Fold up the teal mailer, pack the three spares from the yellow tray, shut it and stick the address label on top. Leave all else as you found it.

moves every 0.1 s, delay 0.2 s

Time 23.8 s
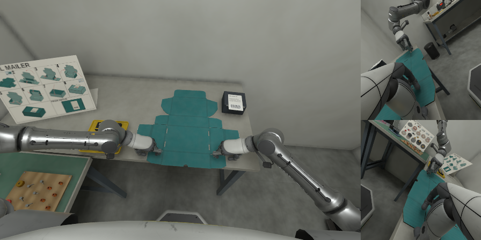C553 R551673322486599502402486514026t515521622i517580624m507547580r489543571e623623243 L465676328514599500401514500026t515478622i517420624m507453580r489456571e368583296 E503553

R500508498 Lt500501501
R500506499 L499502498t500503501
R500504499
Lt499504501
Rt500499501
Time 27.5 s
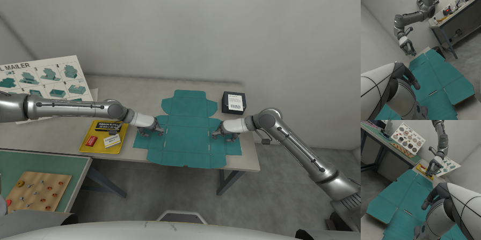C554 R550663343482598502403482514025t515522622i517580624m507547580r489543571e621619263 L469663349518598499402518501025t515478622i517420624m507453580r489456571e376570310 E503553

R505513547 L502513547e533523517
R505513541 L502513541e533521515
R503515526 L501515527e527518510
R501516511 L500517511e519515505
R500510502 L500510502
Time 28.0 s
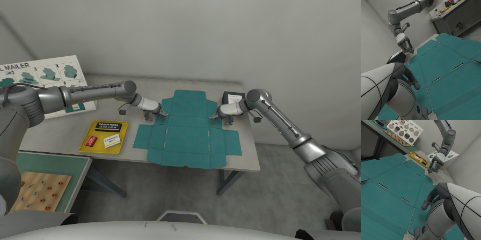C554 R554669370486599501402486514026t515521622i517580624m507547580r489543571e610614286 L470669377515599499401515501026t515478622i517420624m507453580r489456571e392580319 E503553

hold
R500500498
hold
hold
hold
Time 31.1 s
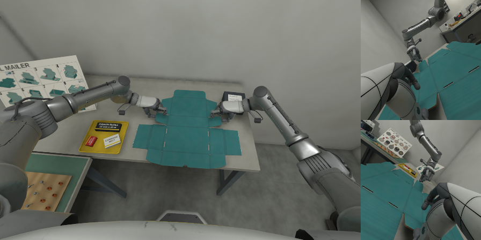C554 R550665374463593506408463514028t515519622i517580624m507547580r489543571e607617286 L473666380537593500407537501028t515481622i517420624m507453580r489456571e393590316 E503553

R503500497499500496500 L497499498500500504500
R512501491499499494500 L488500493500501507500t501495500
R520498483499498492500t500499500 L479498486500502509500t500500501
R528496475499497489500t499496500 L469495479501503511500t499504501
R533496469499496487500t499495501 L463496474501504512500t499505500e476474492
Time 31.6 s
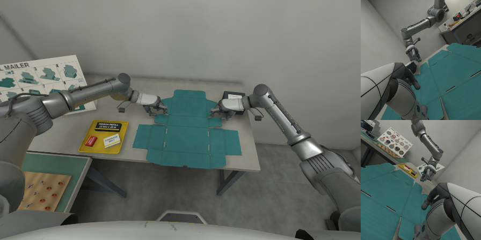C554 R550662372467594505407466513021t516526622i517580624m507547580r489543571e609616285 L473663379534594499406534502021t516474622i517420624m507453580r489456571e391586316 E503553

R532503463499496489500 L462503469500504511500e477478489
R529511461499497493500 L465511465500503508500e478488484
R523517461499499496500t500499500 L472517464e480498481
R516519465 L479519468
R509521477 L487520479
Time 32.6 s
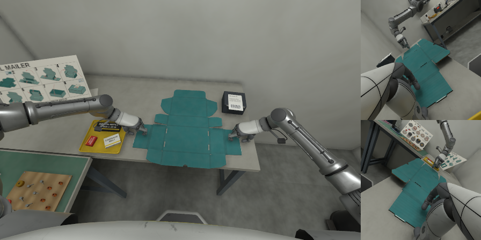C554 R572674345486599502401486508026t515521622i517580624m507547580r489543571e626615262 L447674355515599499401515508026t515479622i517420624m507453580r489456571e372578303 E503553

hold
hold
R498504500499499500500 L501504499500500501500
R496508500 L502508499
R495506500 L504506499
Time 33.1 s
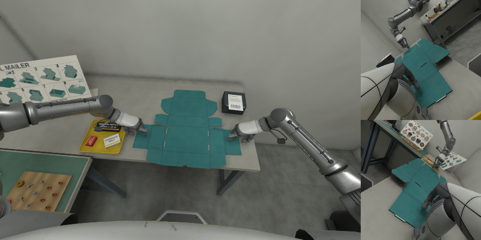C554 R572674345486599502401486508026t515521622i517580624m507547580r489543571e626615262 L447674355514599499401514508026t515479622i517420624m507453580r489456571e372578303 E503553

R495501499 L505501499
R495501499 L506500498t500500501
R496501499500500501500 L504500499500499499500
R498499499500500506500 L502499499499499495500
R500498499501500510500 L500497499499500491500
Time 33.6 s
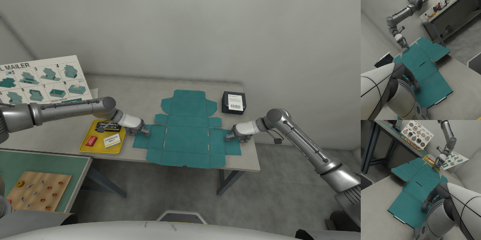C553 R570676346487599501401487508027t515520622i517580624m507547580r489543571e624616264 L449676355513599499401513508027t515480622i517420624m507453580r489456571e374580304 E503553

R501496499501500511500t500503500 L500496499499501489500t501497501
R501495499501500510500t501504500 L500495499499500489500t501496500
R501493499501500510500t501505500 L500493499499500490500e501510495
R500492499500500509500 L499492499500500491500t501495500e501507496
R499491499500500507500t501506500 L500491499500500493500t501494499
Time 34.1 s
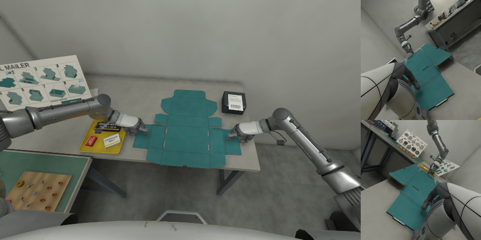C554 R570674346472596502404472507029t514518622i517580624m507547580r489543571e624617262 L449674355527596497404527507029t514482623i517420624m507453580r489456571e373585300 E503553

R499490499t501507499 L502490499500500496500t501493499
R497489498500500502500 L504488499
R495488499t501508499 L505487498t502492499
R493486499t501509499 L508486498t502491499
R490485500 L510485498500500498500
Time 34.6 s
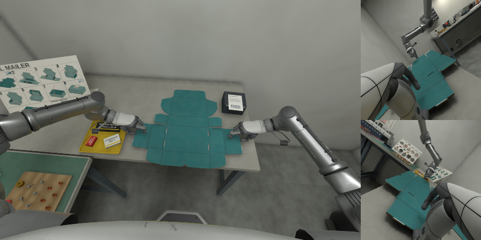C554 R570670346463593503407463508029t514518623i517580624m507547580r489543571e624617261 L449670355536593497407536507029t514482623i517420624m507453580r489456571e372586298 E503553

R487484500500499504500t502510499 L513483498499500496500t502490498
R485484500501499506500t502511498 L515484498499501494500t502489498
R486488500501500506500 L515488498499501494500
R489494499500500504500t502510499 L512494498t502490500
L507498498500500498500
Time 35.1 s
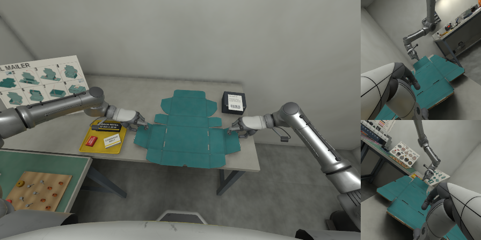C553 R565661346459591503409459507027t515520622i517580624m507547580r489543571e625617262 L453662355540592497409540507027t515480621i517420624m507453580r489456571e370583298 E503553

Rt500503501 Lt500497501
Rt500500502 Lt500500502
Rt499498502 L502502497t500502502
Rt499497502 Lt499503502
Rt499497502 Lt499504503
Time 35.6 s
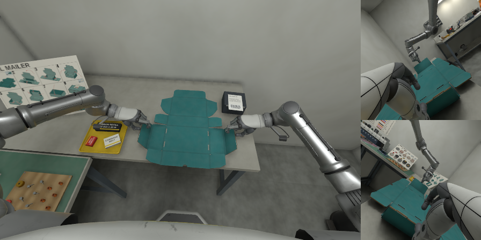C554 R563659347457590503410457507020t516527620i517580624m507547580r489543571e624617262 L456659355543590497410543507019t516472620i517420624m507453580r489456571e370583298 E503553

Rt499497502 Lt499504503
Rt499498502 Lt499504503
R499500499500500499500t499498502 L501501499500500501500e502497505
R501497499500500496500 L498498500500500504500t500502502
R498492499499500492500 L499494506500500506500
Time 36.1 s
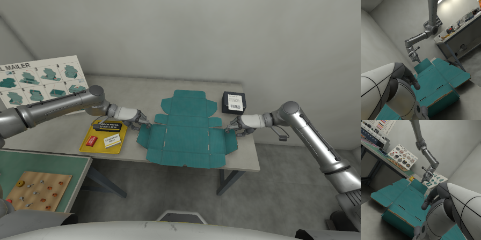C553 R563659347457590503410457507025t515522622i517580624m507547580r489543571e624617262 L456659355542590497410543507025t515478622i517420624m507453580r489456571e370583298 E503553

R488484500499501489500 L504490517500500507500t500499499
R474484501498504487500t500500499 L512492528501499506500
R457494502498507486500 L519502537501498506500
R446502503498510486500 L523512539501497506500t500500499e536506533
R441506503498512487500e467518521 L524519535500496506500
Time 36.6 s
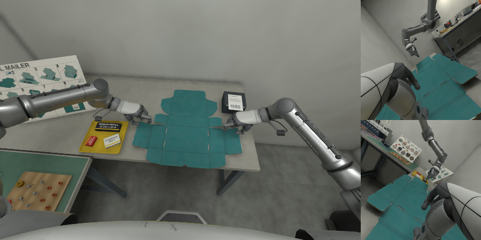C554 R558654347473596502404473510026t515521623i517580624m507547580r489543571e626614265 L457657362533594497406533507026t515479623i517420624m507453580r489456571e373578305 E503553

R444510503498512488500e460522520 L521521527501496505500
R451518502499510490500 L516517519501497503500
R464526500500507493500 L510511511501498502500
R483533499500504496500 L505504504
R496533498 L502500500
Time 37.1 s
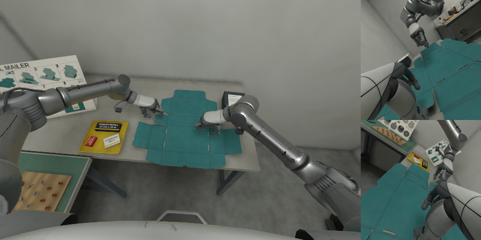C554 R530660349496600500405497530026t515521622i517580624m507547580r489543571e609622275 L468666379525597498403525501026t515479622i517420624m507453580r489456571e391583317 E503553

R501527498
R501520499
R501515499
R500510499
Ri500501500
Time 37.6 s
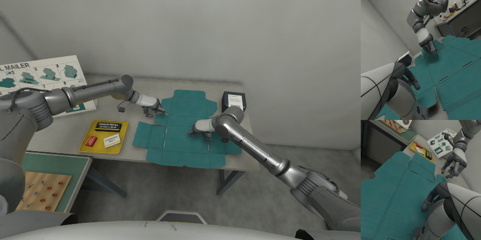C554 R525675349500600499406500533026t515521622i517580624m507547580r489543571e602627274 L470667381524597499403524501026t515479622i517420624m507453580r489456571e393584319 E503553

hold
hold
Rt500501501
Ri499502502 L500500499
L500507499
L500515500501500500500
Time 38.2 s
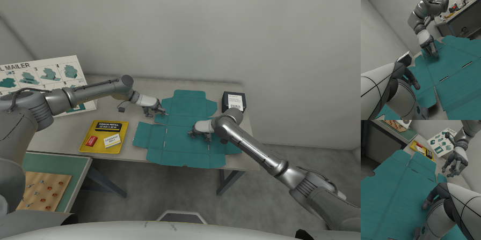C554 R525676349500600500406500534027t515520621i517580622m507547580r489543571e602628274 L470668381524597499403524501026t515479622i517420624m507453580r489456571e393584319 E503553

Rt500502501 L500517500
L501515499
Ri499503502 L504508499
L508501499
Rt500502502 L509496499500500497500
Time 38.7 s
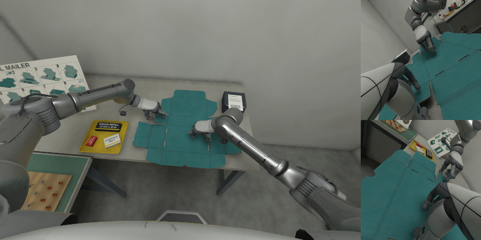C553 R525676350499600500406500534026t515521622i517579623m507547580r489543571e602628274 L470675381524597500403524501026t515479622i517420624m507453580r489456571e396589319 E503553

Ri499503503 L507492499500500494500
L506489499500500493500
L506488499500500493500
R501507499 L508486499500500493500e500500499
Ri499504502 L509485499500500494500
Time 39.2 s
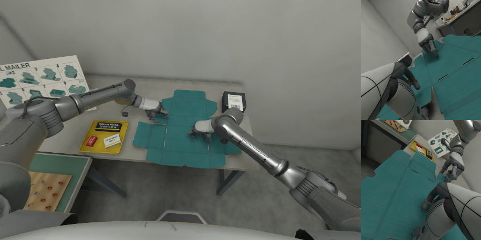C553 R525676350499600500406500533026t515521623i517579624m507547580r489543571e602628274 L474672381531595500405531501027t515479622i517420624m507453580r489456571e397591318 E503553

L510486499500500494500
Rt500502500 L512487498500500495500t500499500
Ri499505501 L514488498500500496500
L515489499500500497500
L519491498500500498500
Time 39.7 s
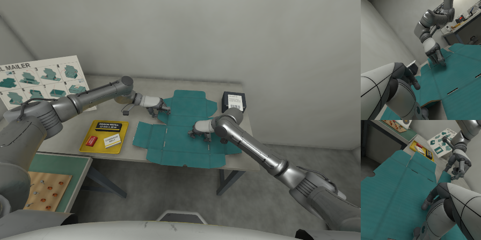C553 R525676350499600500406500533026t515521623i517579624m507547580r489543571e602628274 L479665380541591500409541501027t515480622i517420624m507453580r489456571e396592317 E503553

L524494498500500498500t500498500
Ri499505502 L525501498500500498500e514504506
L523509498
L519515498
L516517498
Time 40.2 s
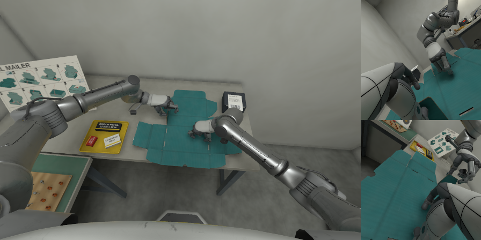C553 R525676350499600500406499533026t515521622i517580623m507547580r489543571e602628274 L490662380545589500411545501026t515479622i517420624m507453580r489456571e400592319 E503553

L512517499
L509515499
L506513499
L503509499
Ri499505503 L496494499t500501500
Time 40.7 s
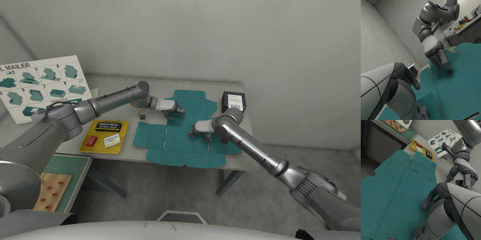C553 R525676350499600500406499533026t515521622i517580623m507547580r489543571e602628274 L498670379545589500411545501025t515478622i517420624m507453580r489456571e408598319 E503553

L488480500500500501500e484484503
L476468500500500505500e471469504
L466464495500500509500e463458503
Ri498506502 L464472480500500512500e459454498
L466483463500500513500e460453494
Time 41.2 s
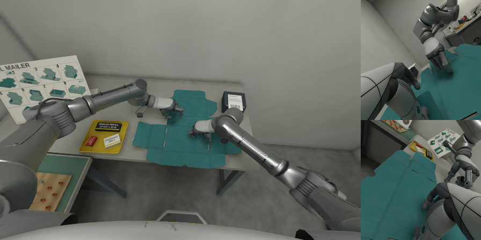C553 R525676350499600500406499533026t515521622i517580623m507547580r489543571e602628274 L493664379542591500409542501026t515478622i517420624m507453580r489456571e402592320 E503553

L469491453499500513500e465454491
L471495450499501513500e472455491
Rt500501501 L476503450499501508500e478470489
Ri499507503 L483511453e482486487
L491510470e490498491
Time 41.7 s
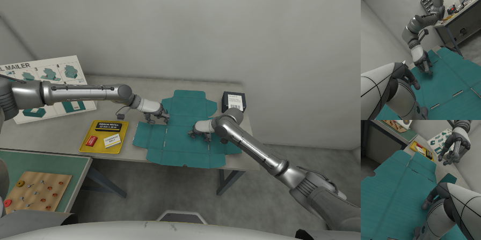C553 R525676350499600500406499533026t515521622i517580623m507547580r489543571e602628274 L474656360519598501402519501026t515479622i517420624m507453580r489456571e381566317 E503553

L497504490
hold
hold
hold
Ri498507502
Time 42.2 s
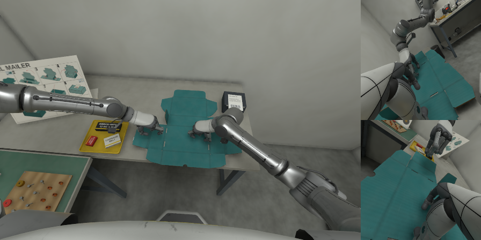C553 R526676350499600500406499533026t515521622i517580623m507547580r489543571e602628274 L469659347517598500402517501026t515479622i517420624m507453580r489456571e376562313 E503553

hold
L500501500
Rt500500501
L501500500
hold
Ri498508503
L498504491
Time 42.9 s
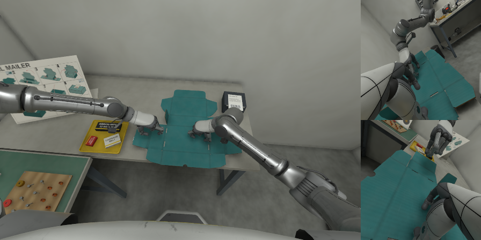C553 R525676350499600500406499533026t515521622i517580623m507547580r489543571e602628274 L469659347517598500402517501026t515479622i517420624m507453580r489456571e376563313 E503553

L495515472500500497500
L493523460500500495500
L492525460501500495500e489517483
L494525469500500497500e493518486
L498523484e497519490
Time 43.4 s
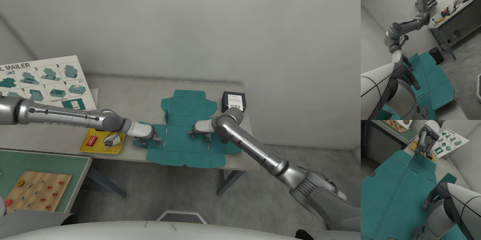C553 R526676350499600500406499533026t515521622i517580624m507547580r489543571e602628274 L467667335522598500402522501026t515479622i517420624m507453580r489456571e372566308 E503553

L502517494500500499500e503517497
Ri498509502 L506508499e506506505
L508499500500500499500e504502504
L508493500500500497500e497508493
Rt500499500 L507489499500500494500e492514484
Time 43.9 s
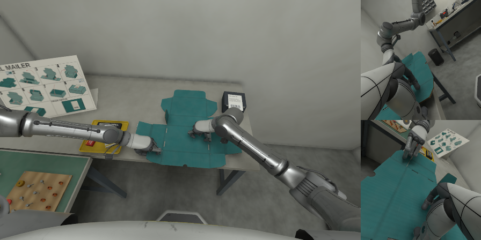C553 R526676350499600500406499533026t515521622i517580623m507547580r489543571e602628274 L467675329525597500403525501026t515479622i517420624m507453580r489456571e372574305 E503553

L506487498500500493500
L507487499500500493500
Rt500499501 L509487499500500493500
L510487499500500493500
L512487498500500494500
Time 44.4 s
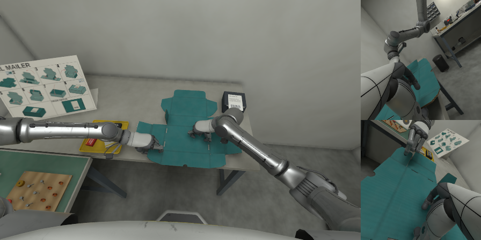C553 R526676350499600500406499533026t515521622i517580623m507547580r489543571e602628274 L471669329535594500406535501026t515479622i517420624m507453580r489456571e369579299 E503553

L513488498500500496500
Ri498509503 L514489499500500497500
L517491499499500497500
L522493498499500497500
L525497497e514500518
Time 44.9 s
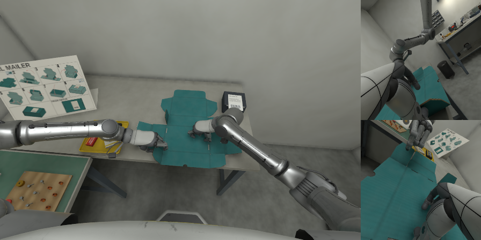C553 R526676350499600500406499533026t515521622i517580623m507547580r489543571e602628274 L478663328543590500410543501027t515480622i517420624m507453580r489456571e368582296 E503553

L525505497t500498500e518500522
L522513498e518506518
L517517499e516511512
L513517499
L510515499
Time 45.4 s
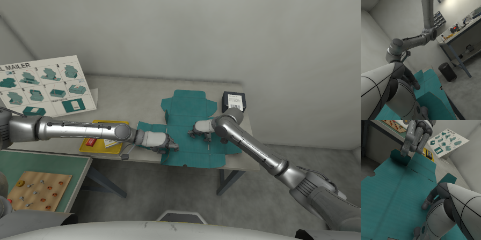C553 R525676350499600500406499533026t515521622i517580623m507547580r489543571e602628274 L490665327545589499411545501025t515478622i517420624m507453580r489456571e376583305 E503553

L508514499
L506511499t500501501
L501503500
L493489500
Rt500499502 L484475501501500502500t500503501
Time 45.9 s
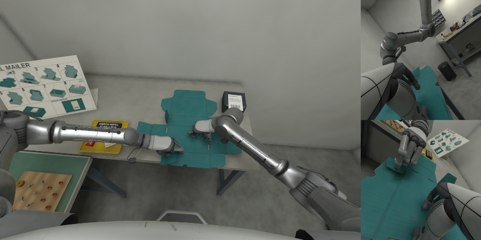C553 R526676350499600500406499533026t515521622i517580623m507547580r489543571e602628274 L495672327545589499411545501024t515477622i517420624m507453580r489456571e381590307 E503553

L475465503501500506500
Rt500498502 L477465506500501510500t500501500
Ri498509503 L487473511499502512500t500500499
L495479515499502514500
L497482517500502515500
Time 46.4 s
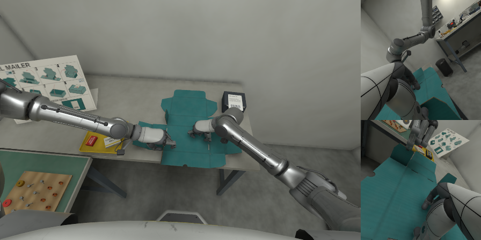C553 R526676350499600500406499533026t515521623i517581624m507547580r489543571e603628275 L485658329536593500407536502027t515479623i517420624m507453580r489456571e380565316 E503553

L498481521501503517500
Rt500498501i498508503 L500480523501504518500
L501483520500503516500
L501488514500502512500
L500493508
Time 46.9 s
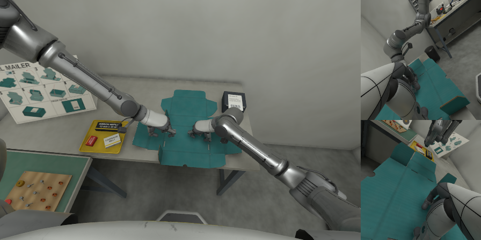C553 R525676350499600500406499533026t515521623i516581624m507547580r489543571e602628274 L482648339508600500401508507026t515479622i517420624m507453580r489456571e407528333 E503553

hold
L499500500500500501500
hold
Ri498508502
Rt499498500
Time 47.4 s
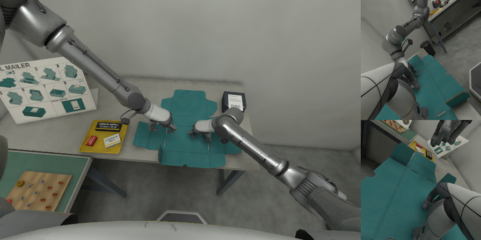C553 R525676350499600500406499533026t515521623i516581624m507547580r489543571e602628274 L482646342500600500400500508026t515479622i517420624m507453580r489456571e416519334 E503553

hold
L500500498
L500500498
hold
hold
R501493499i499507502 L511505508500495500500t499504501i499496501
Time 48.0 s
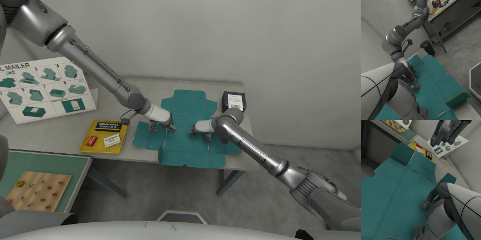C553 R525676350499600500406499533027t515521622i517581623m507547580r489543571e602628274 L482646342500600500400500508026t515479622i517420624m507453580r489456571e417519334 E503553

R502479498 L523511517500489500500t498507505i499493505e533505510
R505464496500498501500t500501500i500498499 L534515525500484500500t498511509i500490508
R512457490501496503500i501494499 L540518528501482500500t498509507
R524466478501492506500i501494498 L537524525501483500500t499504503
R536480468501488509500e539484472 L529531519501487500500
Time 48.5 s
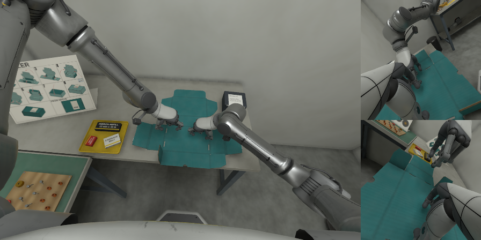C554 R526667348499600500405499532031t515520623i516587625m507547580r489543571e605625274 L491650348500600499400500493037t513486627i516412629m507453580r489456571e430521336 E503553

R542490463502487511500i500498499e541484462 L516536511501492500500
R540498462502488511500e537483460 L505537503t500499500
R529510464501493509500e525491461 L499530499
R517520467500499506500 L498522499
R508522474499502504500 L498517499
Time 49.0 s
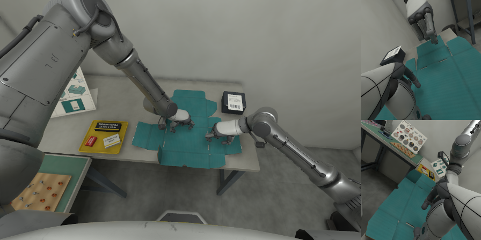C554 R543658333483598503402482513027t515521622i517580623m507547580r489543571e624617258 L503668357500600499404499473042t512490630i516409632m507453580r489456571e449536340 E503553

R503517483500502502500 L499512499
R501510492 L499510498
hold
R499500501499501500500
hold
